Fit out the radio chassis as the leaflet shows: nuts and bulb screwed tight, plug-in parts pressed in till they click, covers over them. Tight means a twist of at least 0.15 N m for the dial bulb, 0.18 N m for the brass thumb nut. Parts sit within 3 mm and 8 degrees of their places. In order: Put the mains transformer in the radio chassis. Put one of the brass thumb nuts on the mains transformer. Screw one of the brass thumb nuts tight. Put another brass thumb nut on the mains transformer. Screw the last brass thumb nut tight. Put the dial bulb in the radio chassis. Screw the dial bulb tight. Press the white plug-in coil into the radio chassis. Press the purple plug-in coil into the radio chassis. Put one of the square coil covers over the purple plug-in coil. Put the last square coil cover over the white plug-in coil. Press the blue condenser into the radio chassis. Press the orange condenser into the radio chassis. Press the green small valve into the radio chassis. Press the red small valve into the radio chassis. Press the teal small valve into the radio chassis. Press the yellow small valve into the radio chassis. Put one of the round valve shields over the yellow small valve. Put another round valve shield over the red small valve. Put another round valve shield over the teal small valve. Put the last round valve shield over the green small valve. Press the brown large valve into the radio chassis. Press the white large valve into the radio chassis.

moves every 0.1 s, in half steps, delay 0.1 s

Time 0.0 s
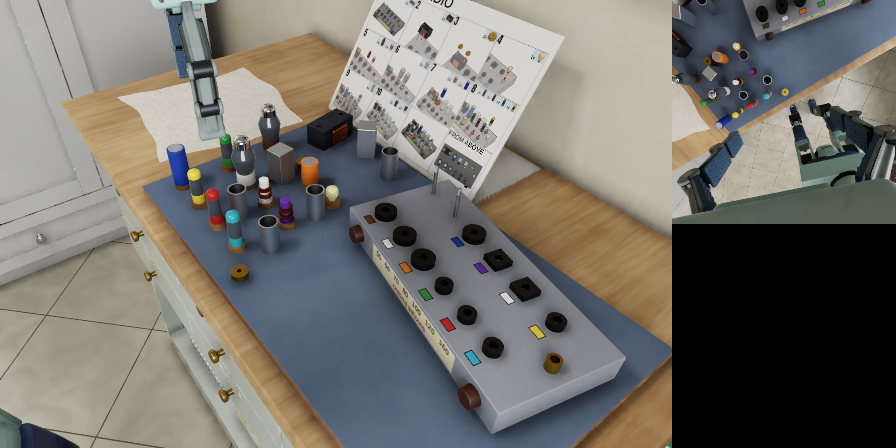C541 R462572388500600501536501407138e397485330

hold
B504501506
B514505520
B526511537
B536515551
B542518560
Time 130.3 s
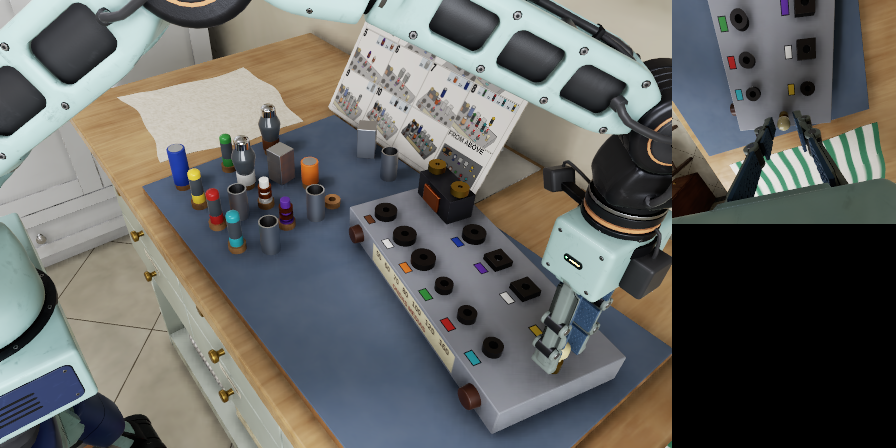C541 R562619342501600500582499557034e478520346

R500500500500502500466
R500500500500502500500
hold
hold
hold
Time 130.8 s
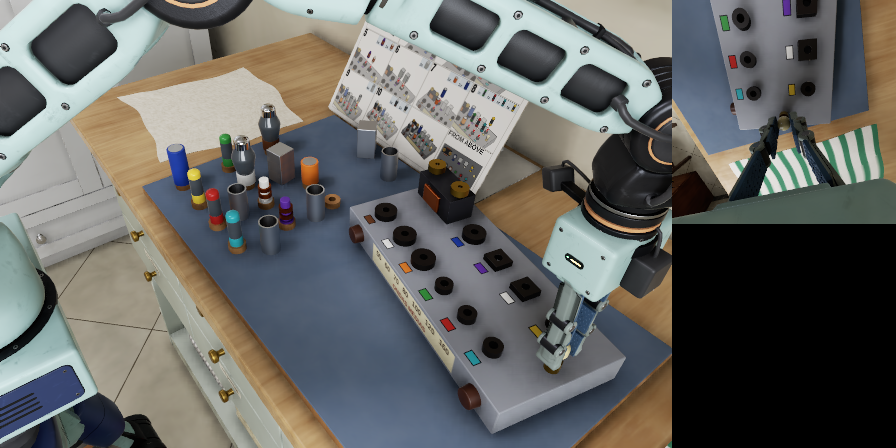C541 R562619342501600500582499557019e478521346

hold
R500500500500508500500
R500500500500544500500
R500500500500582500500
R500500502500598500500
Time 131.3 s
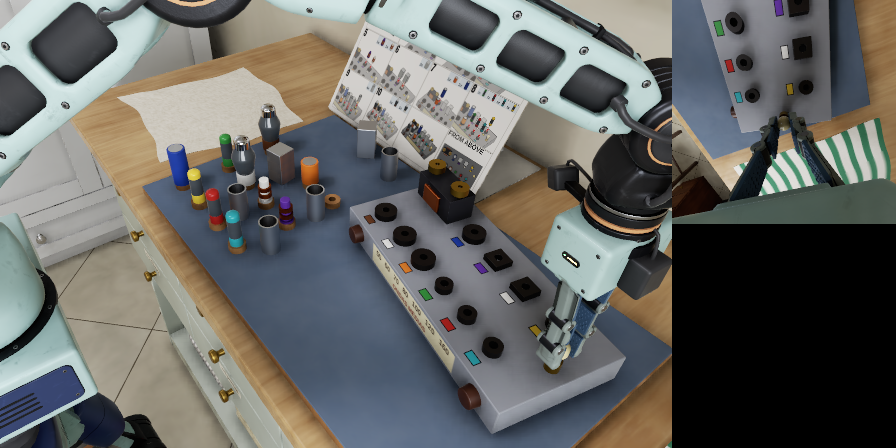C541 R562619342501600501596499527019e478521347

R500500502500602500500
R500500502500602502500
R500500500500604502500
R500500500500602500500e501508528
R500500500500602500500
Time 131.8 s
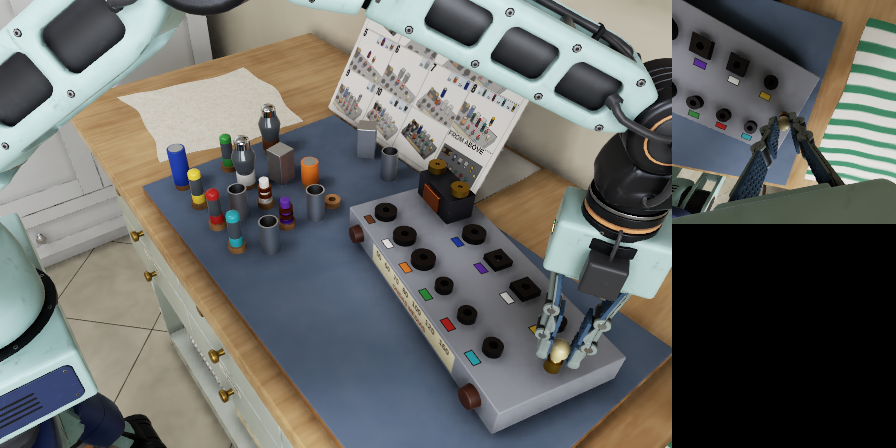C541 R562619342501600501576500436019e479522354

R500500502500604502500
R500500502500604500500
R500500500500604500500
R500500500500602500500
R500500500500604500500
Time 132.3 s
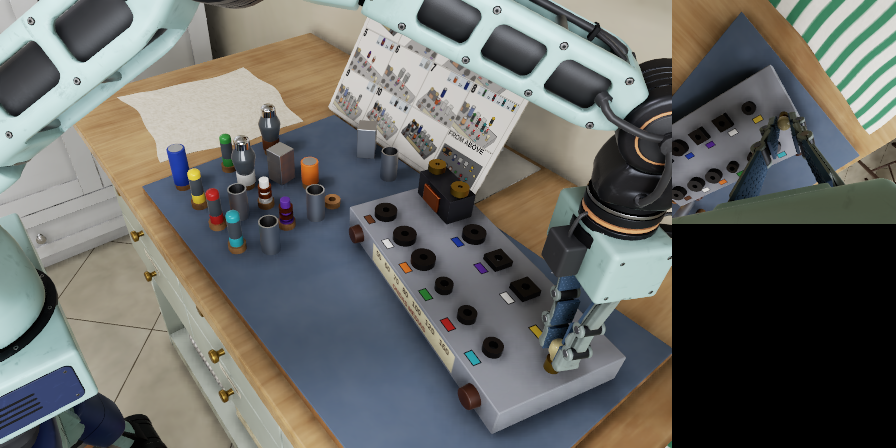C541 R562619342501600500499500400019e479524360

R500500500500604500500
R500500500500602500500e505516526
R500500500500602500500
R500500500500604500500
R500500500500602500500
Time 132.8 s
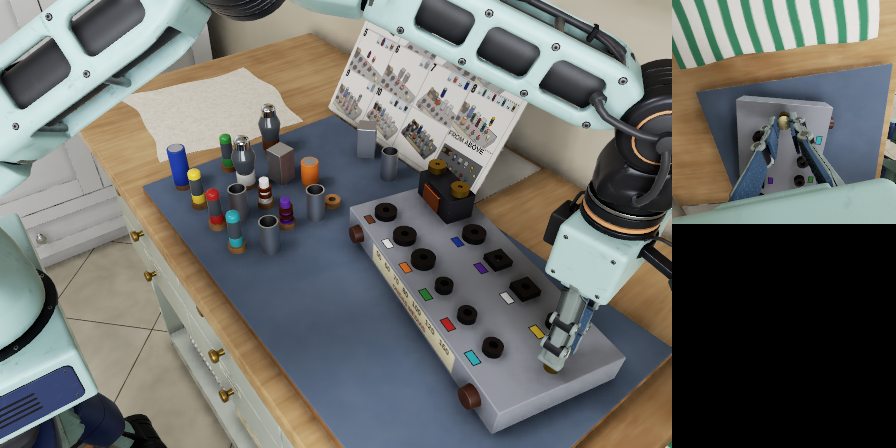C541 R562619342501600500416501446019e480528366

R500500500500602500500
R500500500500604500500
R500500500500602500500
R500500500500602500500e503520520
R500500500500604500500
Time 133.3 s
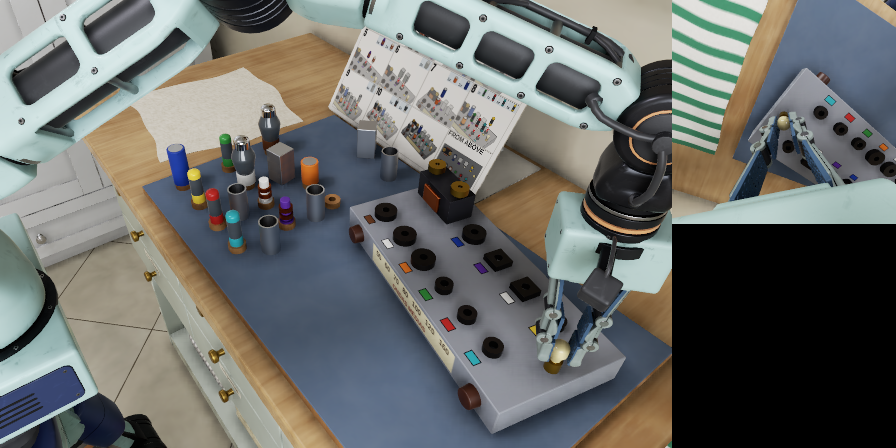C541 R562619342501600501408500540019e480532371

R500500500500604500500
R500500500500604500500
R500500500500602500500
R500500500500604500500e505520516
R500500500500594502500
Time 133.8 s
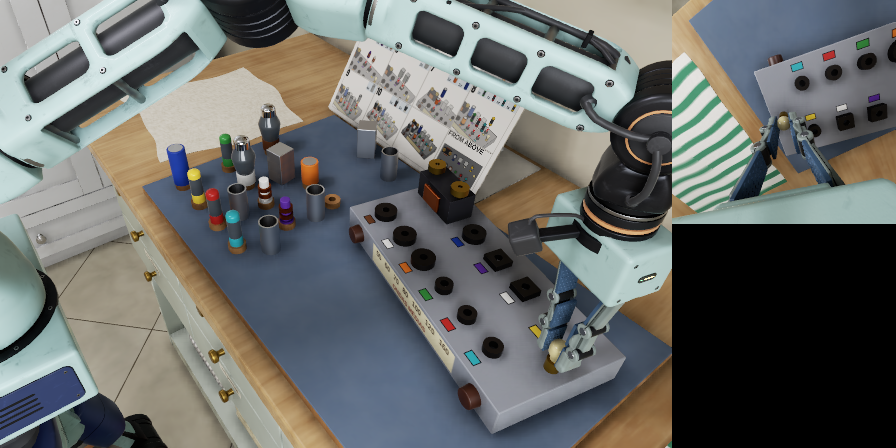C541 R562619342501600501482500598019e481537375

R500500502500558502500
R500500502500522500500
hold
hold
R500500500500498500515
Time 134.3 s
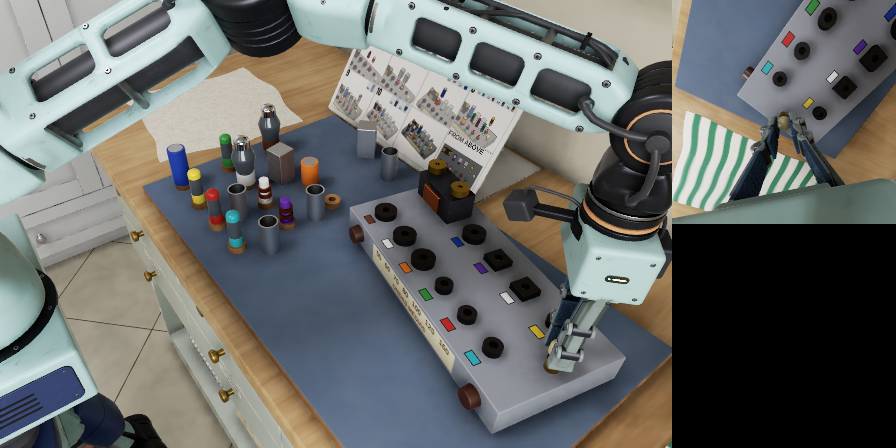C541 R562619342501600500519500598019e481538376

hold
R500500500500500500500
hold
R500500500500492500500
R500500500500454500500
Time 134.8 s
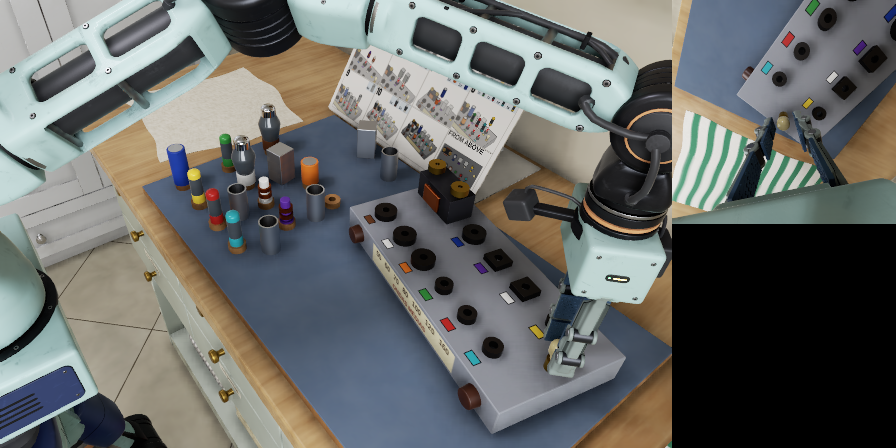C541 R562619342501600500516500599034e481538376

R500500500500416500500
R500500500500396500500e499486488
R500500498500394500500
R500500498500394500500
R500498500502394500500
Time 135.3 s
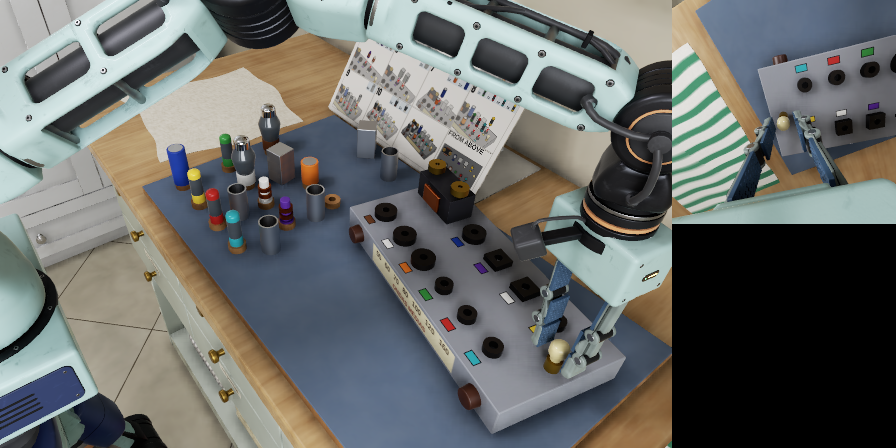C541 R562620342501600500431500572034e481534372

R500500500500394500500e499486486
R500500500500392500500
R500500502500392500500
R500498500502394500500
R500500498502394500500
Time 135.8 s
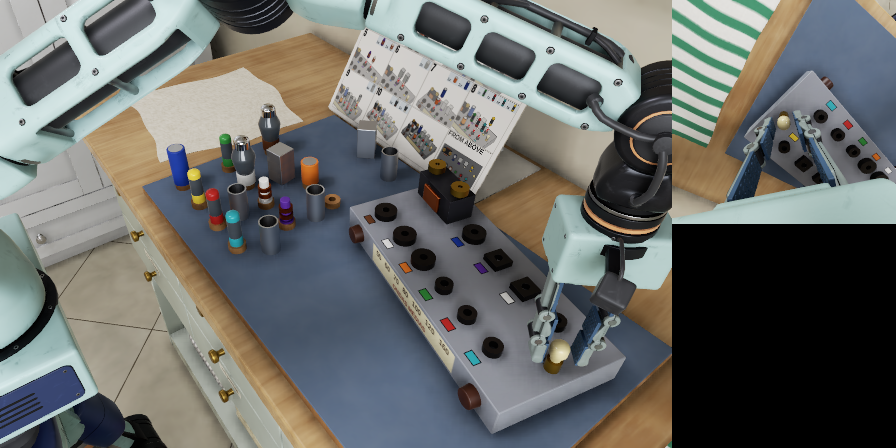C541 R562619342500600500401500488034e480529367

R500500500500394498500e497486486
R500500500500394498500
R500500502500390500500
R500500498500392500500
R500500500500394500500
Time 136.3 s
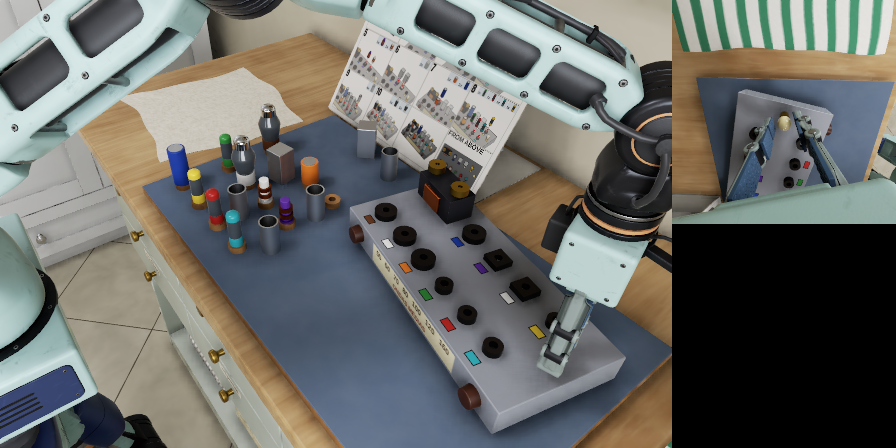C541 R562619342501600500458501409034e479525361

R500500500500394500500
R500498500500392500500
R498500500500392500500e499492482
R500500500500392500500
R500500500500394500500
